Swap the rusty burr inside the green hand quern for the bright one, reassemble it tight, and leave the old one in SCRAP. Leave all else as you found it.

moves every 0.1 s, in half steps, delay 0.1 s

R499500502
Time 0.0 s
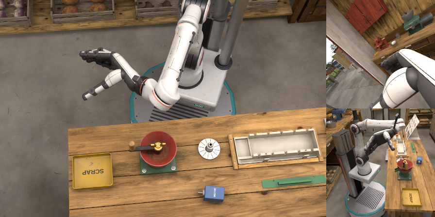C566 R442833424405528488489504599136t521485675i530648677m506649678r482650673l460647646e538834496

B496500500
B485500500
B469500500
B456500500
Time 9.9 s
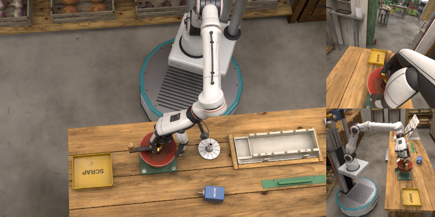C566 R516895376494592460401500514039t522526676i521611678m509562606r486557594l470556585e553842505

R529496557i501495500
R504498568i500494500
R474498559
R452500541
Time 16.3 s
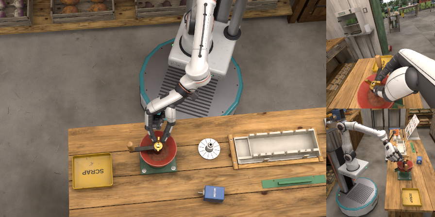C566 R505894390497568427400500504000t521551677i524582678m507562605r486557594l470555585e552834539

Rt500506500i500495500
Rt500503499i500497499
Rt501509496i501490496m501500497r500501497l500501498
Rt502516493i502484493m501500495r500500496l501500496
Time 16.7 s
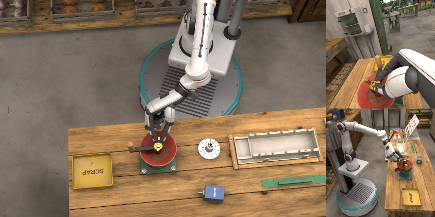C566 R505894390497568427400500504000t521555678i524580679m507562605r486557594l470555585e552834539

Rt502519493i502482493r500500496l501501496
Rm501500495r500500496l501501496
Rt502517494m501500496r500500496l501501496
Rm500500496r500501496
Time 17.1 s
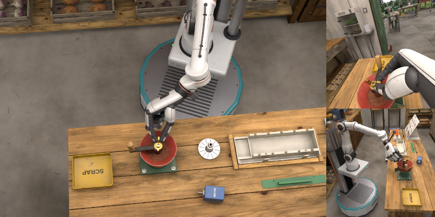C566 R505894390497568427400500504000t521557676i523578678m509562599r486557588l470556579e552834539

Rm500500496r500501496l500501497
Rm500500496r500501496l500501497
Rm500500496r499501496l500501497
Rt502517494m500500496l500501497
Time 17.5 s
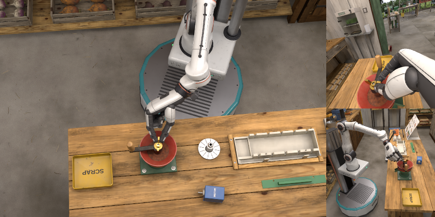C566 R505894390497568427400500504000t521557676i523578678m509562594r486558584l470558575e552834539

Rm500501496r499502498
hold
hold
Ri503482493r500502499l500501500
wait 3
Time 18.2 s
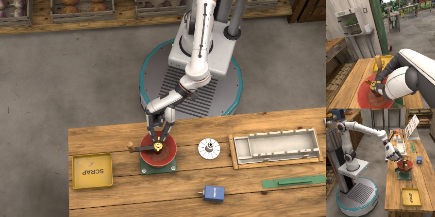C566 R505894390497568427400500504000t521557676i523578678m509564589r486561580l469560572e552834539

R501490503
R501470503
R508458507
R518460517
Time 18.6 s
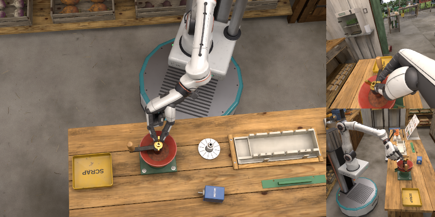C566 R506889390497568427400500504000t520557676i523578678m509564589r486561580l469560572e552834540

R536478530499502502500
R558500548499504502500
R575526558500504500500
R578550560501504498500
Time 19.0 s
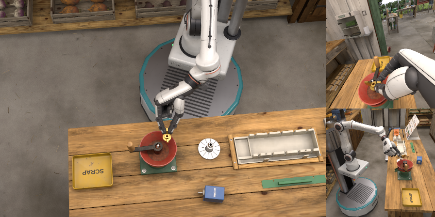C566 R515888398495568427400499506000t520557676i523578678m509564589r486561580l469560572e553834547

R571572556501506498500
R560588547501506498500
R550602537501504498500
R538610527501504498500
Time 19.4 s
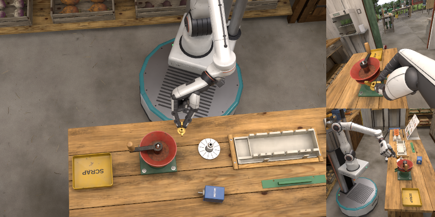C566 R529904409492568427401500511000t520557676i523578678m509564589r486561580l469560572e551835553

R526612520501504498500
R514600511501504498500
R506580506
R502558504503500499500
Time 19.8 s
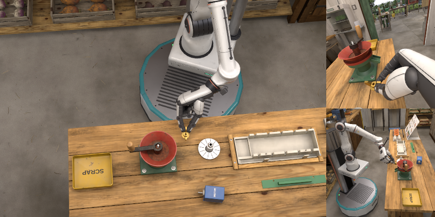C566 R534926412489567427401500514000t520557676i523578678m509564589r486561580l469560572e552834544

R500540504
R501526503
R499518502
R499508502
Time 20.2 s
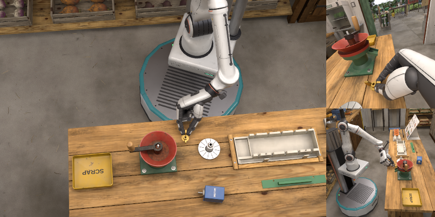C566 R535935412490568427401500514000t520557676i523578678m509564589r486561580l469560572e554834538

hold
hold
Rt502513496i503485495
R499502502t501505498i501494498
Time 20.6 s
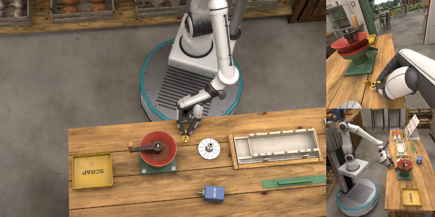C566 R535935412490568428401500514000t520557676i523578678m509564589r486561580l469560572e554834538

Rt500499500i500501500
R499500502i499501500
R499498502t499498500i499502500
R500494504t500498500i500502500
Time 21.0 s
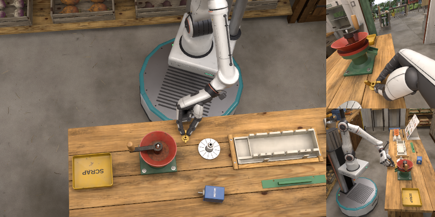C566 R535935412490568428401500514000t521555676i523580678m509564589r486561580l469560572e554834538

R501484517t500494500i500505500m500500502r500499501l500499501
R504472533t501490500i499509500m500499507r500497504l501497504
R504466540i499507500m500499505r500496506l502496506
R503466539m500499509r500498508l501498507
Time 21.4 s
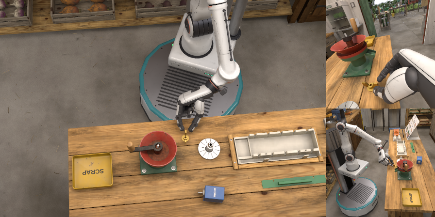C566 R535930418490568428401500514008t521546676i522588678m509563595r486558584l469556576e551834546

R500480523m500499507
R500494507m499500507r500499504l500500502
Rr500500503l501500502
Rm500500503r500500503l501500502
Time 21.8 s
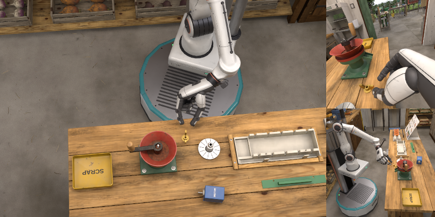C566 R536928421490568428401500514010t521544676i522589678m509562603r486557591l469556581e550834550

Rm500500502r500500503l501500503
Rr500500502
Rt500498501i499503501m500500502
Rt500486503i500517503m499501515
Rt500469504i504533504m498513545
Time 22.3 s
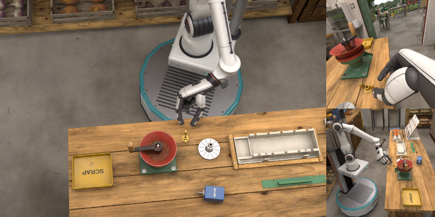C566 R536928421490568428401500514013t521542677i522592679m509561607r486557594l470556584e550834550

Rt500453500i508544500m497553564
Rt501462497i507531497m500582550
Rt500473495i508523495m502568521
R499498502m503530501
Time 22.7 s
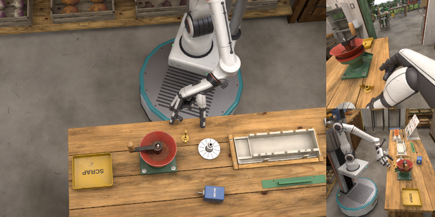C566 R536928421490568428401500514118t522493678i530636680m507630678r486557594l470556584e550834550

Ri503510497m501510499
hold
Rt500505501i500499500m500497501
R490484501t500511501i500494500m500489500
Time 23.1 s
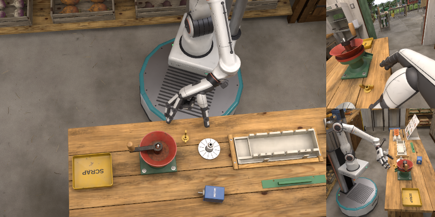C566 R536928421490568428401500514136t521485675i534646678m509649678r486557594l470556584e550834551

R481462500t500515501i500490500m500488500
R457440493t500513500m500488500
R434430482t500512500i500491499m500487500
R417426472t500513500i500490499m500488500
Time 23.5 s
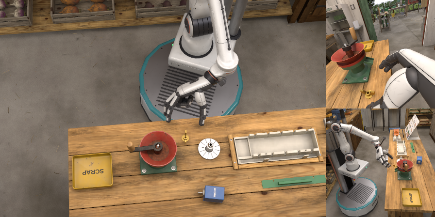C566 R529918420490568428401500514110t521502677i533634678m509632678r486557594l470556584e550835557

R410428463t500514500i500489500m500488500
R406430458t500512500i500488500m500488500
R405432453t500510500i500487500m500488500
R405434448t500509500i500488500m500488500
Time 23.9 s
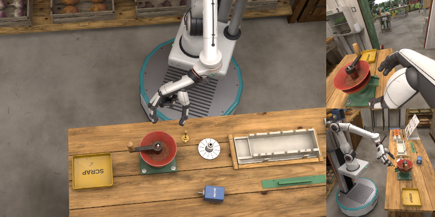C566 R510903412491569428401501513077t521519677i533618678m508616678r486557594l470556584e553835555

R407436445t500509500i500488500m500488500
R409438442t500509500i500488500m501488500
R414440437t500509500i500490500m501495500
R426448437t500502500i500495500m500497500
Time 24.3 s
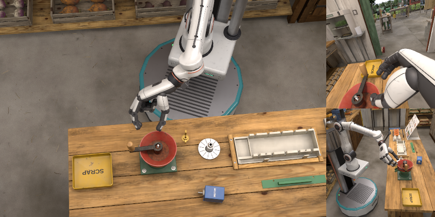C566 R491890399491569428401501513050t521530677i533602678m509600678r486557594l470556584e553834541

R441462442t500503500i500498500
R464486455t500501500i500499500m500498500
R483512469t500499500m500499500
R494528478t500502500m500499500
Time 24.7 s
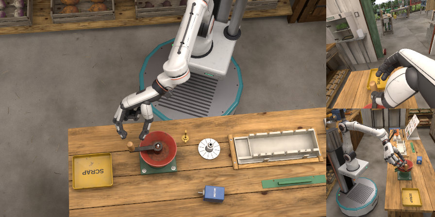C566 R480884388491569428401501513044t521533677i533598678m509598678r486557594l470556584e549835530

R498534480t500507499i500497499m500497499r500501498l500500498
R497532485t500501500i501500500m500500501r500501500l500500501
R498532487t500499500i500501500m500501500r500500501l500500501
R501520491
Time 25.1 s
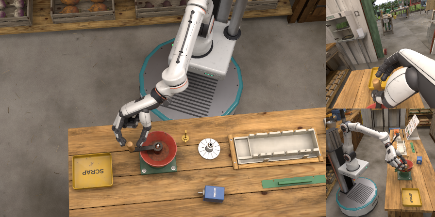C566 R479891384490569428401500514040t521536676i534597678m509597678r486558593l470555584e548835526

hold
R499498502
hold
Rt500501500
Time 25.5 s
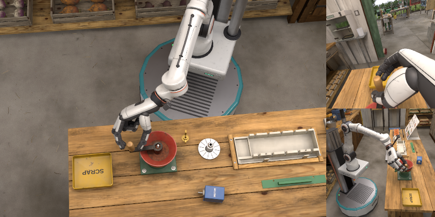C566 R479893383490568428401500514042t521535676i533598678m509598678r486557594l470556585e548836525

R501498503t500504500i500496500m500496500
hold
Rt500504500i500496500m500496500
Rt500504500i500496500m500496500
Ri500496500m500496500
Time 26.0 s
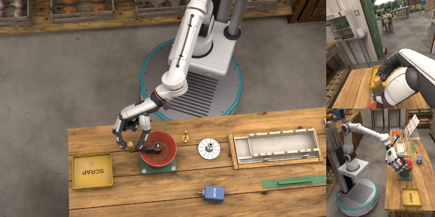C566 R479893383490568428401500514033t521539676i533594678m509594678r486557594l470556585e548836525

Rt500503500i500496500m500496500
Rt500503500i500496500m500496500
Rt500504500i500496500m500496500
Rt500504500i500501500m500496500
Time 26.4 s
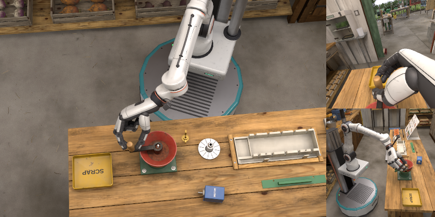C566 R479893383490568428401500514025t522543676i533590678m509589678r486557594l470556585e548836525

Rt500504500m500495500
Rt500501500i500498500m500499500
Rt501512496i499492498m500495497r500500497l501500498
Rt502520493i499488497m499491495r500500496l501501496
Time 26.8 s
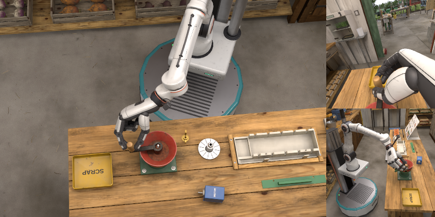C566 R479893383490568428401500514020t522546676i533588678m509586678r486557593l470556584e548836525

Ri499490497r500500496
Rt501519494i498490497r500500496l501501496
Ri498489497m500491497r500500496l501501497
Rt501519494r500500496l500501497
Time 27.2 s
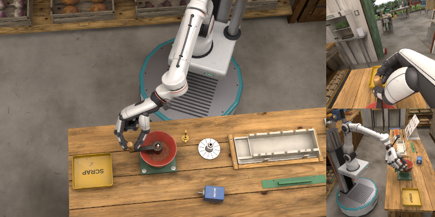C566 R479893383490568428401500514018t522547676i533588678m508585677r486557588l470557579e548836525

Rt502520494r500501496l500501497
R501482503t502521493r500501496l500501497
R501460503i498489496r499501496l500501497
R499440502t502524492i498488496m499490496r499501497l500501497
